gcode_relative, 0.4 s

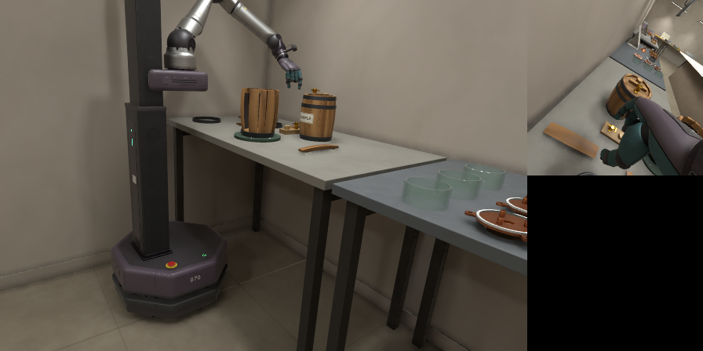R 581 -139 1013, 17 0 -99, -2 -100 0, 40, tips 15 9 124, 15 85 125, 6 43 74, -10 40 66, -21 40 60. Base. Camera -561 -1413 1073, 59 76 -29, 80 -60 6

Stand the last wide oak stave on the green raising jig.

G91 G1 X-0.4 Y-0.7 Z-106.0 A0.0 B0.0 C0.0 S39.6
